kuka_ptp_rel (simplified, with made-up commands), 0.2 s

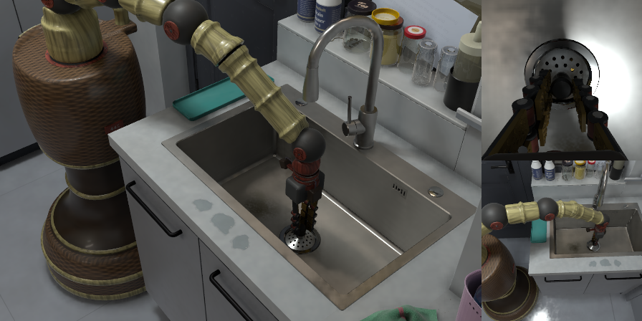R joints -16 72 17 39 0 53 17, 791 226 629, -1 0 -100, -1 -100 0, 26. Torso joints 165. Base. Camera 1548 -553 1793, -60 46 -65, 62 78 -2

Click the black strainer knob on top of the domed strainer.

PTP_REL {A1 -0.04, A2 0.30, A3 -0.19, A4 -0.27, A5 -0.13, A6 0.27, A7 0.13}
GRIP(38.7)
